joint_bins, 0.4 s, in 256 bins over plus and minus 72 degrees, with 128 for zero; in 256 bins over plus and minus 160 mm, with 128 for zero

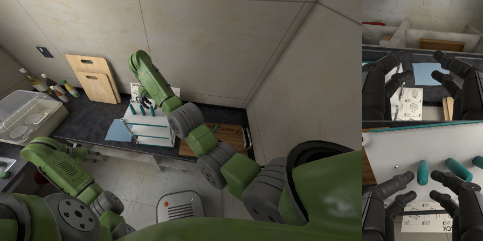R joints -28 45 45 19 125 142 80, 599 78 384, -1 -1 -100, 31 95 -1, 24, tips 18 -20 147, 18 20 147, -18 19 146, -18 -19 146. L joints 44 -27 70 70 141 135 -16, 398 434 247, 22 -6 -97, 26 96 0, 32, tips 18 24 146, 18 -24 147, -18 -24 146, -18 24 146. Torso joints 842. Base. Camera 106 -9 900, 57 -9 -81, -16 -99 0

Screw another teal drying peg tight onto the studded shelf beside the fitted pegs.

128 128 128 127 129 127 120 47 128 129 128 128 127 128 128 127 128 128 128 128 128 128 128 128 128 128 128 65 128 128 128 128 128 128 128 128 128 128 128 128 128 128 128 128
